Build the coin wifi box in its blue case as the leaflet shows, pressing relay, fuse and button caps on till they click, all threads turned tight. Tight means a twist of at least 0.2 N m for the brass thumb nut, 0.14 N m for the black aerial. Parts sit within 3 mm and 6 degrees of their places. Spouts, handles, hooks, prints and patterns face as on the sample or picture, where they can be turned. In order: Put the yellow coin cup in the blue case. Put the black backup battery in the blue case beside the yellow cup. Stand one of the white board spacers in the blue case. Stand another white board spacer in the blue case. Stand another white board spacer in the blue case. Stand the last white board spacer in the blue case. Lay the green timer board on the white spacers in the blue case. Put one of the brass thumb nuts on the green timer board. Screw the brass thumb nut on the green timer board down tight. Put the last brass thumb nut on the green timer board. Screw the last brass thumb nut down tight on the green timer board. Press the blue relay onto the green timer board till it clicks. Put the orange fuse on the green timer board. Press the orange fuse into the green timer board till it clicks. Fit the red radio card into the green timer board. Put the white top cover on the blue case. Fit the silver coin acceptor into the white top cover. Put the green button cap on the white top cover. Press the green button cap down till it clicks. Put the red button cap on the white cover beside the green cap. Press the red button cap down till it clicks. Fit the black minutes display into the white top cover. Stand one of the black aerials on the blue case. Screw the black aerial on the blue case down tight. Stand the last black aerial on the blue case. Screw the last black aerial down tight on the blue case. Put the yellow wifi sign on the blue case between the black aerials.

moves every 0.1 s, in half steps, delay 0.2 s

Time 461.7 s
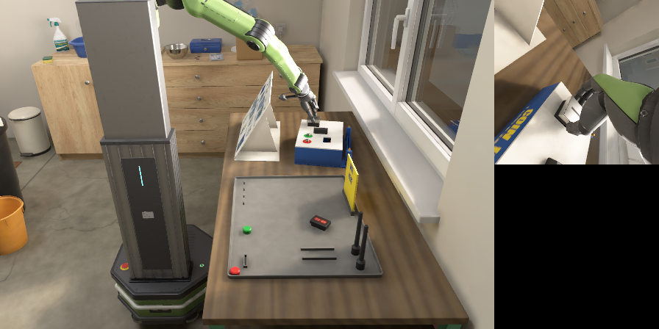C530 R572679663540591488519505598044t515516624i523576625m506576626r490543556e512579617

R500504498
hold
R500502500500500498500
Rt501523495i500490498
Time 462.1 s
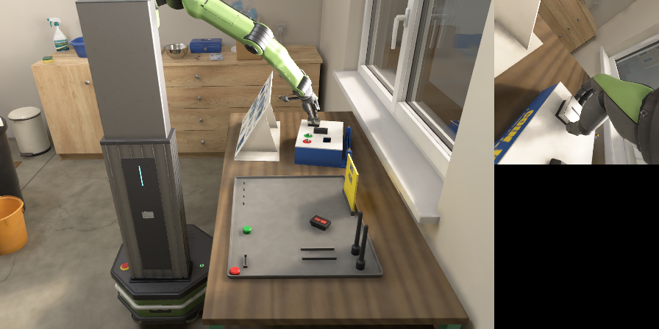C530 R573680663535593494518499598044t515517624i523576625m506576626r490543556e510581617

hold
hold
hold
hold
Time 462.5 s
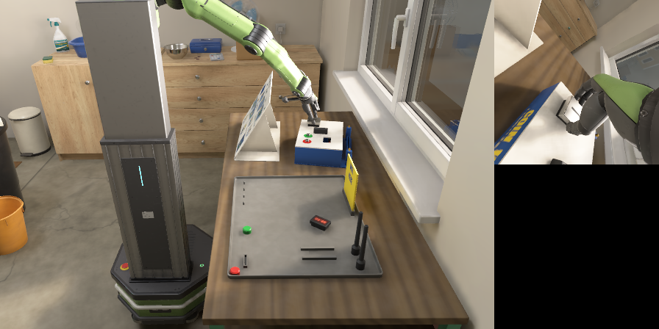C530 R573680663536593494518499598044t514517624i524576625m506576626r490543556e510582617

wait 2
R500504500502500500500
R500510500501498498500
R498514500501498498500
R498512500501500498500
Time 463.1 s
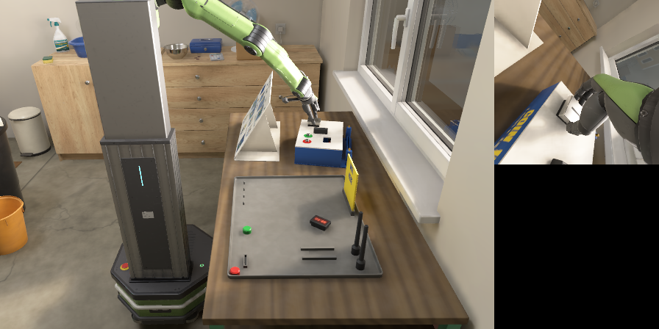C530 R573681663536593495518498598044t514517624i524576625m506576626r490543556e510583617

R498510500501500498500
R498506500
hold
hold
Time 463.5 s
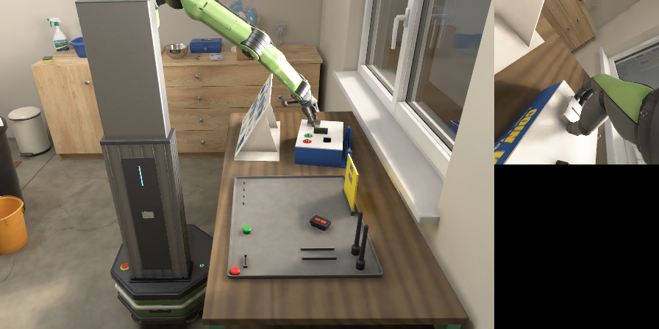C530 R573683663538592496518497598044t514516624i524576625m506576626r490543556e508586618

R500504500
hold
hold
hold
hold
